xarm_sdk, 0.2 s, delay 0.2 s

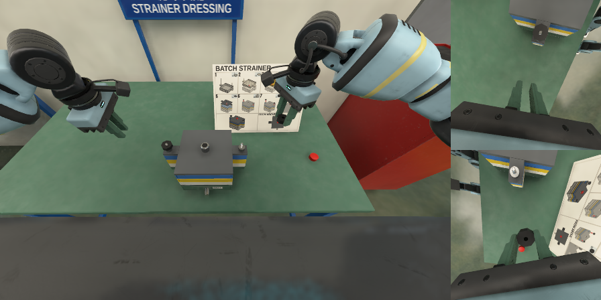R 503 -180 249, 1 0 -100, 93 38 1, 33. L 452 303 245, 15 -1 -99, -99 -1 -15, 16. Base. Head 0 54. Camera 151 0 569, 58 0 -81, 0 -100 0
right.set_servo_cartesian([502.5, -179.7, 249.2, 179.7, 0.0, 112.2])
right.set_gripper_position(251)
left.set_servo_cartesian([452.3, 303.3, 244.9, -171.3, -0.6, -89.6])
left.set_gripper_position(125)
base.move(0.0, 0.0, 0.0)
head.move(-0.1, 54.5)

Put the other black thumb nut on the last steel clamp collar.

right.set_servo_cartesian([483.6, -131.8, 251.6, 179.7, 0.0, 128.3])
right.set_gripper_position(0)
left.set_servo_cartesian([452.4, 303.4, 244.9, -171.3, -0.6, -89.6])
base.move(0.0, 0.2, 0.0)
head.move(-0.2, 54.4)
